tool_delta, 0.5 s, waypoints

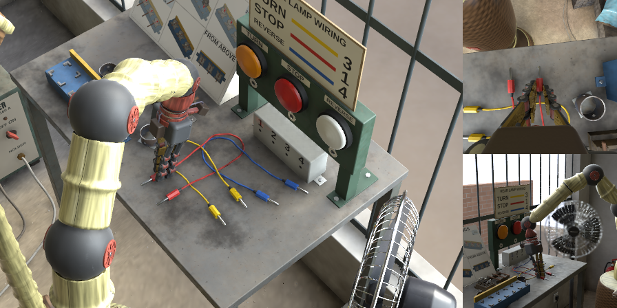R -171 1471 1075, -20 97 -16, -59 1 81, 15. Camera 2345, 0 80 61, 100 0 0

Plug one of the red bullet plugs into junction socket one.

R502502492499501501485
